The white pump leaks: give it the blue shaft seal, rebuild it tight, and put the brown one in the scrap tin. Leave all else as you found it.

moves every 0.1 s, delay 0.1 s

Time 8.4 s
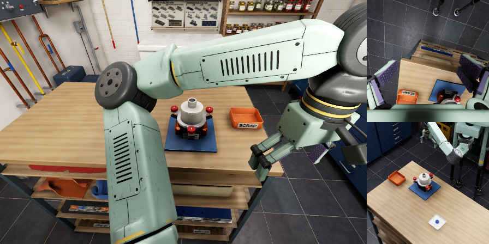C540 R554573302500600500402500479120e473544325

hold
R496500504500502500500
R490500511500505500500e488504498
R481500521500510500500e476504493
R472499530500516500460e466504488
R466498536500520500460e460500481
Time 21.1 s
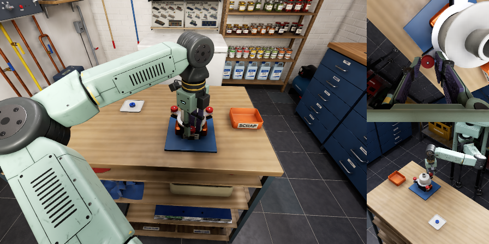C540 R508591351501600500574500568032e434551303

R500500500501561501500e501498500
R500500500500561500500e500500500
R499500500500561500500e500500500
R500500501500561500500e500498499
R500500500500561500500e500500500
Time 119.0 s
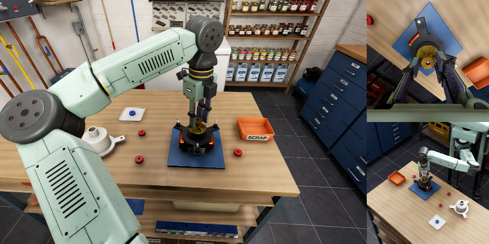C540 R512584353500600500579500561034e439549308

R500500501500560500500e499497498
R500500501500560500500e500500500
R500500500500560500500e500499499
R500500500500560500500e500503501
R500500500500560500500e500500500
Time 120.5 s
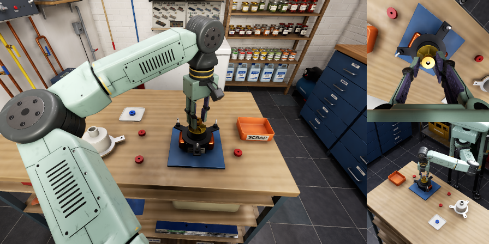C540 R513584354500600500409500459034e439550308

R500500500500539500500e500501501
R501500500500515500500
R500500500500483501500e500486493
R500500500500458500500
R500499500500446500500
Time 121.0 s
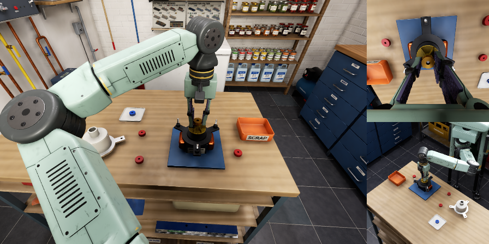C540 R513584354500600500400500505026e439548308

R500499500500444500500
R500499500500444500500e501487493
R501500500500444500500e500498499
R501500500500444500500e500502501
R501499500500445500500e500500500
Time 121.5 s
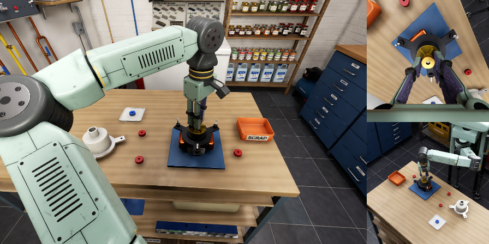C540 R513584354500600500444500417026e440541303

R501499500500445500500e499503501
R501499500500444500500e500501501
R501499500500445500500e500501501
R501499500500444500500e500497498
R501499500500444500500e500499499
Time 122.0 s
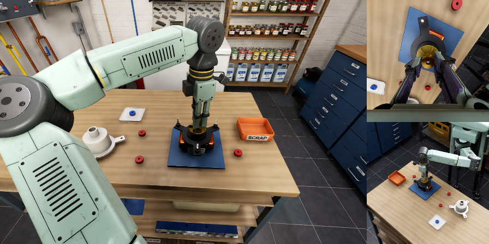C540 R512584354500600500542500409026e440541304

R501499501500445500500e500502501
R501499501500445500500e500499500
R501499501501445500500e499502501
R501499501501445500500e500501500
R501499501501444500500e500501500
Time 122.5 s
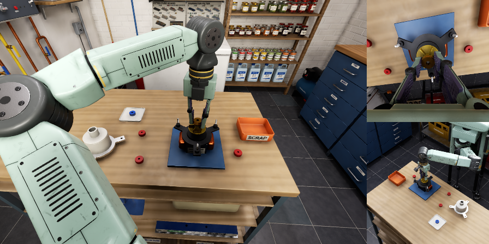C540 R512584353500600500599500489026e439541304

R500499501501445500500e500502501
R500499501500444500500e500499500
R500499501500444500500e500498499
R500499501501448500500e500497498
R500500501501468500500
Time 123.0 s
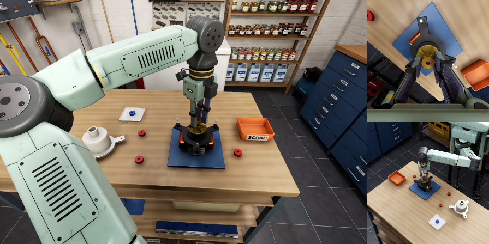C540 R513584353500600500560500580026e439541303

R500500501500488500500
hold
hold
R500500501501507500510
R500500501501515500508
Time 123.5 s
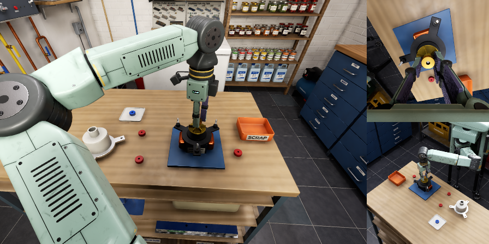C540 R513584353500600500534500594026e440540303

R500499501500533500500
R500499500500551501500
R500500500500559500500e499526514
R500501500500559500500e499518509
R500501500500559500500e500508504
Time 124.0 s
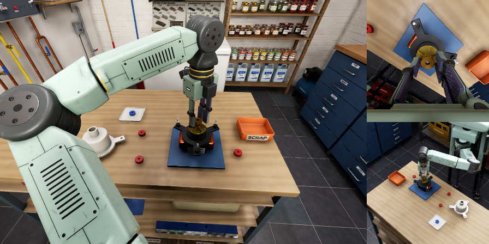C540 R513584354500600500586500551034e439548307

R500500500500560501500e500498499
R500500500500559500500e500499500
R500500500500560500500e500498499
R500500500500559500500e500503501
R500500500500559500500e500501500
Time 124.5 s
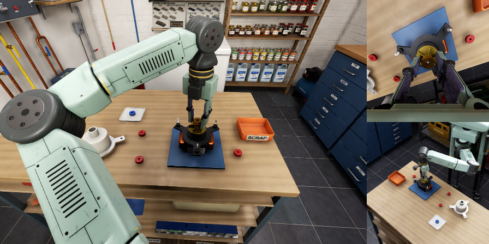C540 R513584354500600500584500446034e439549308

R500500500500559500500e500499500
R500500500500559500500e500499500
R501500500500561500500e500497499
R501500500500560500500e500502501
R500500500500560500500e500501500
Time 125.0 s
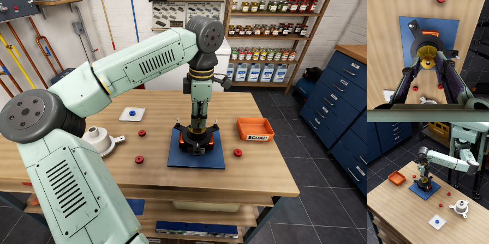C540 R513584354500600500489500401034e439549308

R500500500500560500500e500503501
R500499500500560500500e500498499
R500500500500559500500e499499499
R500500500500560500500e500498499
R500500500500557500483e500500500
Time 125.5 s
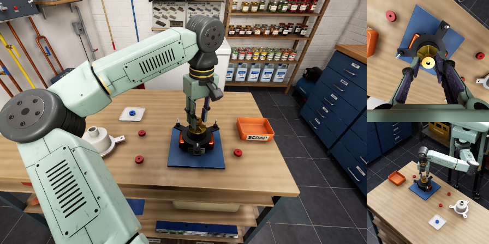C540 R513584354500600500407500464034e439549308

R500500500500538500500
R500500500500515500500
R500500500500483500500e500490495
R500500500500458500500
R500500500500446500500
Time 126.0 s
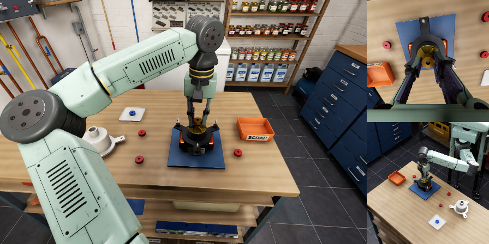C540 R513584353500600500401500510026e439548308

R500500500500444500500
R500500500500445500500e502489494
R500500500500444500500e501496498
R500500500500445500500e500500500
R500500500500444500500e500501501
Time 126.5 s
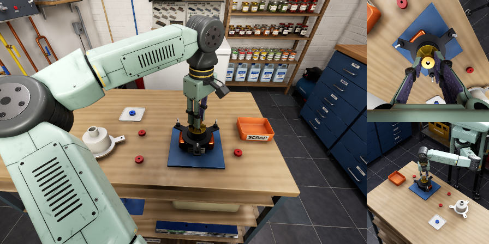C540 R513584354500600500439500421026e440540303

R500500500500445500500e501499500
R501500500500445500500e500502502
R501500500500444500500e500501501
R500500500500444500500e500501501
R500500500500444500500e500497498
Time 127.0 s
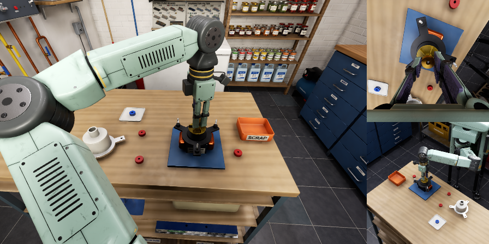C540 R513584354500600500537500407026e440541304

R500500500500444499500e500499499
R501500500500444500500e500501500
R501500500500445500500e500500500
R501500500500444499500e499502501
R500500500500444500500e499501500
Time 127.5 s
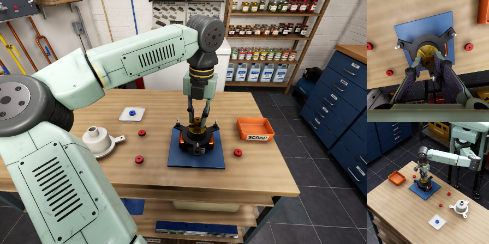C540 R512584353500600500599500484026e440540303

R500500501500445500500e500501500
R500500500500445500500e499503501
R501500501501445500500e500499499
R501500501500449500500e500496498
R500500501500467500500
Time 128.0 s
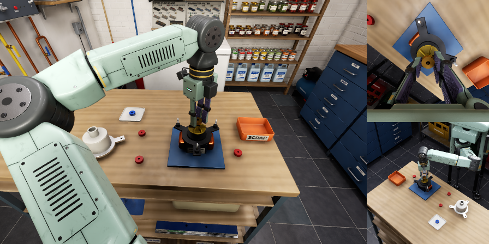C540 R513584353500600500565500576026e440541303

hold
R500500501501498500500
hold
hold
R500500501500506500510e499506503
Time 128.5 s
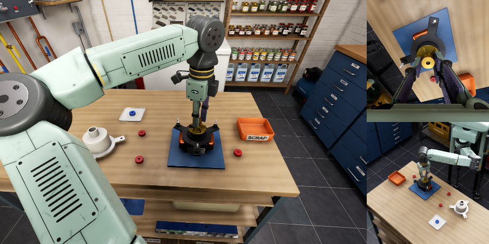C540 R513584353500600500540500592026e440539303

R500500501500515500508
R500500501501533500500
R500500500501549500500
R500500499500557500500
R500501500500559500500e500513507
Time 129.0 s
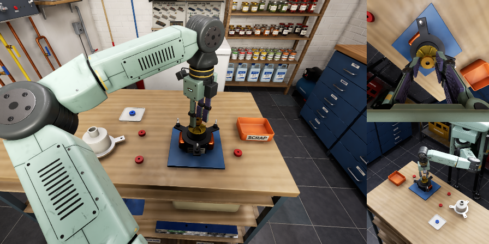C540 R512584354500600501576500565034e439545306

R500501501500560500500e501509505
R500500500500558501500e501501501
R500500500500560500500e501501501
R500500500500559500500e500497499
R500500500500558500500e500497499
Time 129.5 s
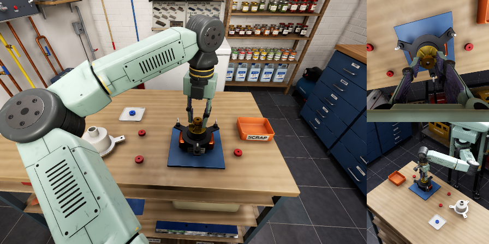C540 R512584354500600500593500462034e439549308

R500500500500559500500e500499500
R500500500500559500500e500502501
R500500500500559500500e501501501
R501500500500559500500e500498499
R501500500500558500500e500502501
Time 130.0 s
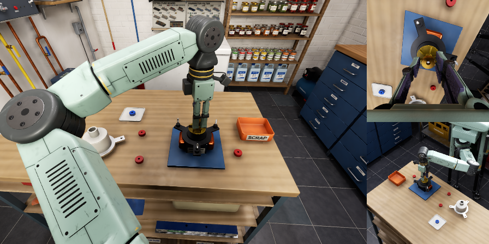C540 R513584354500600500508500400034e439549308

R500500500500560500500e500500500
R500500500500560500500e500503501
R500499500500558500500e500498499
R500500500500558500500e500499500
R500500500500558500500e500498499
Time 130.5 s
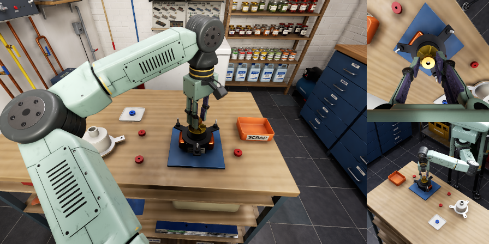C540 R513584354500600500415500447034e439549308

R500500500500557500483
R500500500500538500500e500504502
hold
R500500500500483501500e500486493
R500500500500458500500
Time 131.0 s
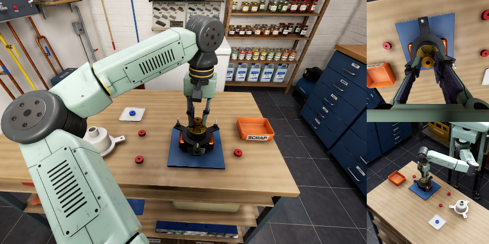C540 R513584354500600500402500520027e439550309

R500500500500445500500
R500500500500444500500
R501500500500444500500e501487493
R501500500500444500500e500498499
R501500500500445500500e500503502
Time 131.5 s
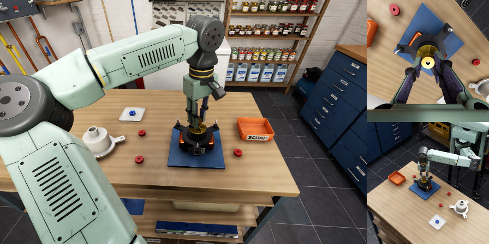C540 R513584354500600500425500434026e440540303

R501500500500444500500e500501500
R501500500500445500500e499503501
R501500500500445500500e500498499
R501500500500445500500e500499500
R501500501500444500500e500499499
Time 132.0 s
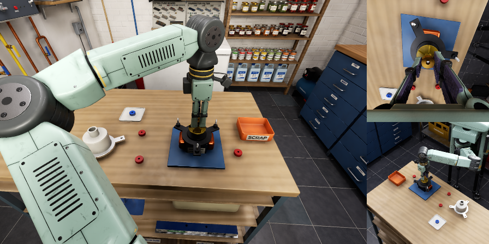C540 R512584353500600500517500401026e440540303

R501500501500444500500e500501500
R501500501501445500500e499503501
R501500501501444500500e499501500
R501500501501444500500e499502501
R500500501501444500500e499501500
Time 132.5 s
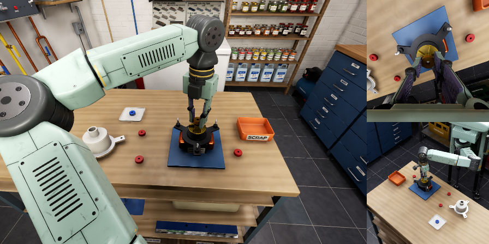C540 R512584353500600500593500464026e440540303

R500500501501444500500e499501500
R500500501500444500500e500497498
R500499501500444500500e500498499
R500498501501444500500e500500500
R500497501501449500500e501499500
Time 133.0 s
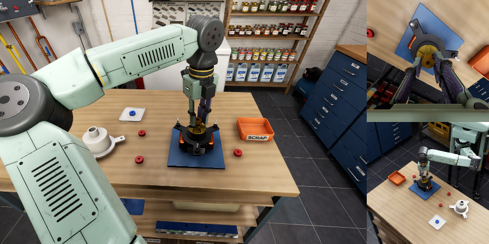C540 R513584353500600500578500562026e440540303

R500497501500468500500
R500499500500488500500
hold
hold
hold
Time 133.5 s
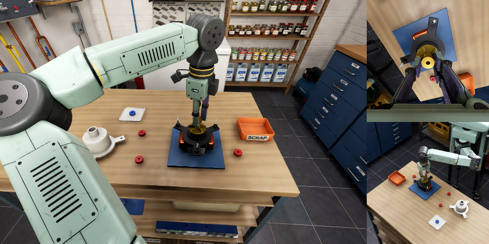C540 R513583353500600500540500592026e440539303

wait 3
R500501500
hold
R500500500
hold
R500495500
R499487500
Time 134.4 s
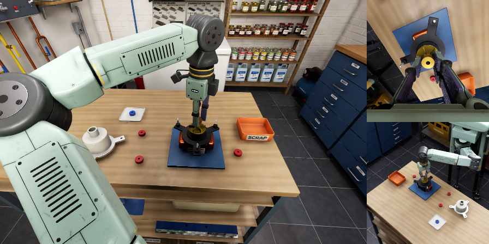C540 R513583353500600500540500592026e440539303

R490482500500502500500
R475482499500506500500
R461491499500510500500
R453504500500514500500e474520483
R453518500500515501500e473527484
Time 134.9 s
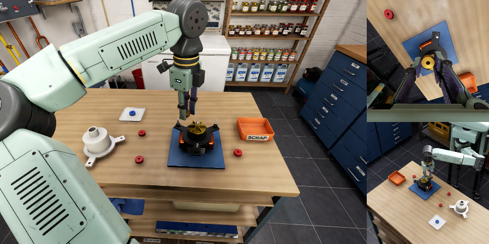C540 R500577353501600501550499587026e435539298

R455527500500516501500
R460534500500517501500e477521479
R466539500500517500500e481515478
R472544500500515501500e483519482
R480547499500514500500
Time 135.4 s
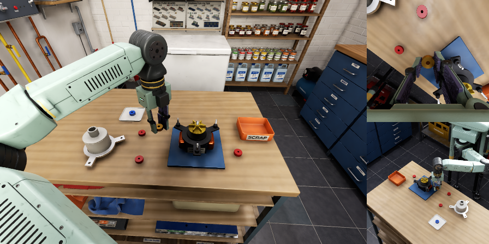C540 R479593353500600500573500568026e422552287

R488543500500511500500
R494533500500506500500
R498522500
R500514500
R500507500500500500516
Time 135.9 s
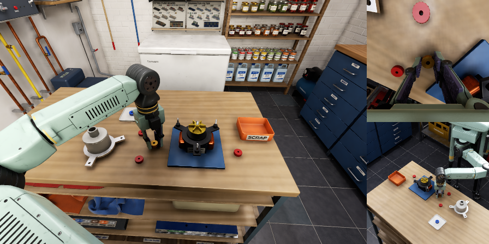C540 R474612353500600500582500558026e417563284

hold
R500501500
hold
hold
hold
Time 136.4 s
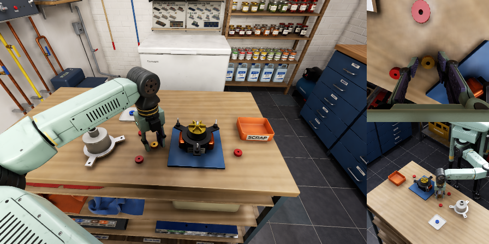C540 R474613353500600500582500558042e417564284

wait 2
R500491500
R501480500
R502467500500498501500
R505457500500496501528
R511451500500493500500
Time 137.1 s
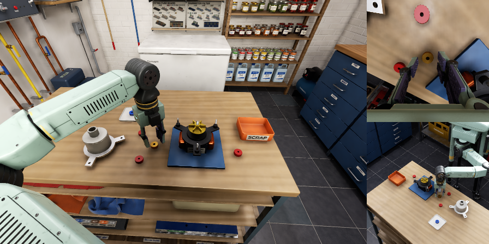C540 R475605353500600500581500558042e418559284

R517450499500490500500
R524455499500489500500
R533458500500488500500e521473515
R540467500500488500500
R547476500500489500500
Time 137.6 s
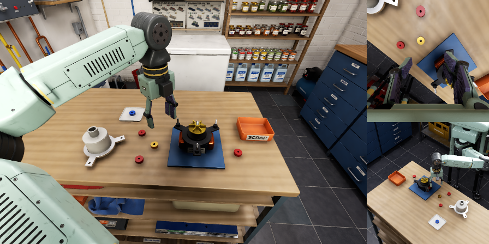C540 R485580353500600500570500572070e426544289

R551488499500489500500e527482522
R551498499500490499500e525498529
R541510500500493499500e518507527
R528517500500496499500e511507518
R514515500500498500500
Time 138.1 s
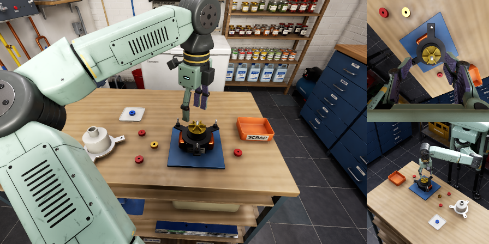C540 R510575353500600500555500583070e440538302

R504510500
R500505500
hold
hold
R500507500500501499500
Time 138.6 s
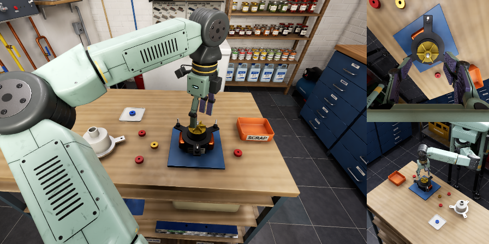C540 R514580353500600500554500584070e441539304

R500514500500502499500
R500518500
R500518500500501500500
R500515499
R499509500500500500476
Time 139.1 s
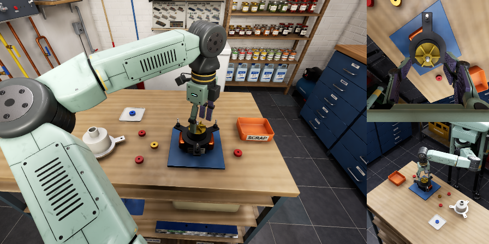C540 R514587353500600500556500583070e439543304

R500504500500499500500
R500502500500498500500
hold
hold
hold
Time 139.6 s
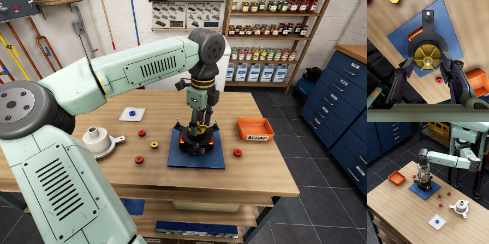C540 R514590352500600500554500584056e439543304

hold
hold
R500491500
R500481500
R501473499
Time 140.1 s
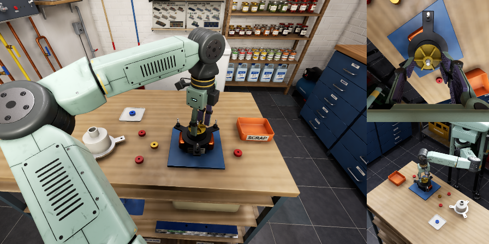C540 R514589352500600500554500584055e439543304

R504472498
R516477493
R529486487e517493510
R539500483e520507522
R543513481e521510524
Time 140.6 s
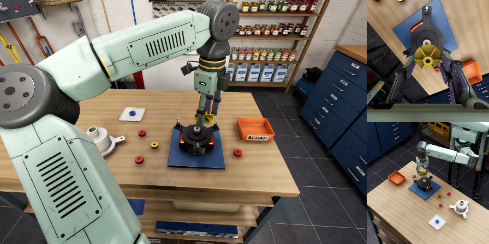C540 R520576350500600500554500584055e444537305

R544521481e523505520
R543525480e524504519
R541527481e524516524
R540529482e526519525
R540531483e529514521
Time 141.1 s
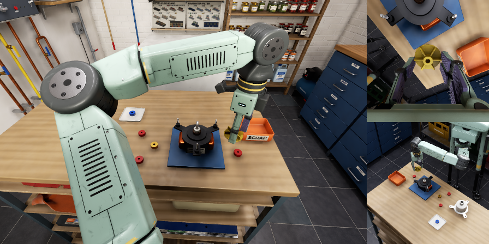C540 R543587339500600500554500584055e457542318

R538532483e529507516
R536535483e529509515
R532535486e526511514
R522531490
R512525494
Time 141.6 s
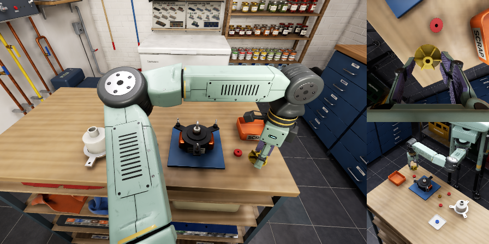C540 R563605331500600500554500584055e473547327

R504517498
R501510500500500500515
R500504501
hold
R500500500
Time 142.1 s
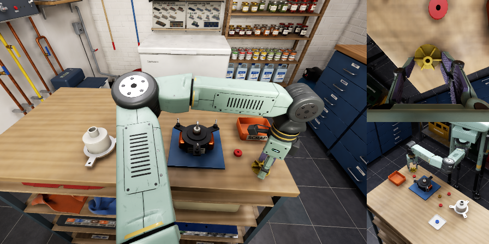C540 R566614329500600500554500584061e476550329

hold
hold
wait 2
R500491500
R499481501
R492471504
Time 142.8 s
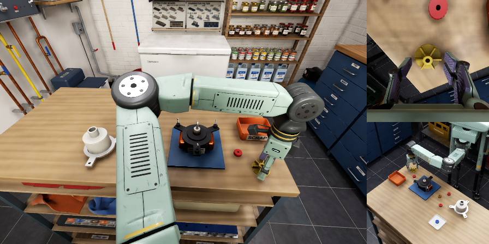C540 R566612329500600500554500584070e476550329

R484465507
R475464511e477491489
R467465515500500500466
R461468518
R459470519
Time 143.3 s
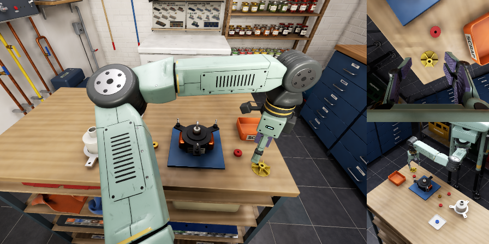C540 R556595334501600500554499584070e467544324

R459474518
R457476520e473501485
R456479520e475503486
R455481521e476503485
R454484521e478503485
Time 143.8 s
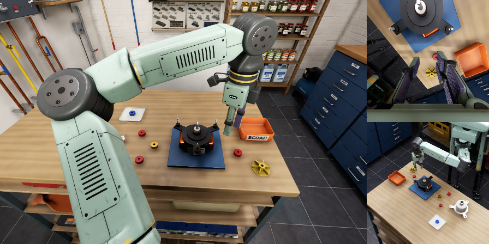C540 R534581344501600500554499584036e451544315

R457490519e480504486
R464500516e483506489
R476509511e487510494
R488511506
R496509502
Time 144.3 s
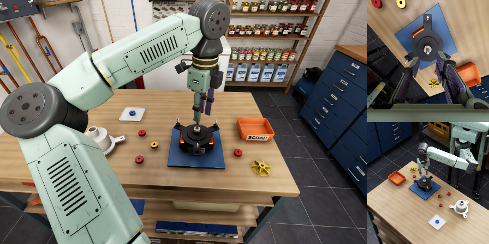C540 R514577353501600500554500584036e441547308

hold
hold
hold
R501509500
R501518500500501500500
